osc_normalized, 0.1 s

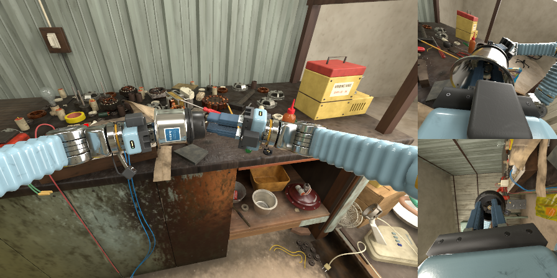R 446 -97 193, 41 91 6, 13 1 -99, 21. L 443 -15 189, 18 -98 -2, -97 -18 15, 20. Camera 59 -16 416, 81 -15 -57, -18 -98 0

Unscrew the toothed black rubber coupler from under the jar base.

[0.005, -0.004, -0.003, 0.013, -0.003, -0.110, 0.55, 0.000, 0.000, -0.002, 0.004, -0.242, 0.000, 0.77]
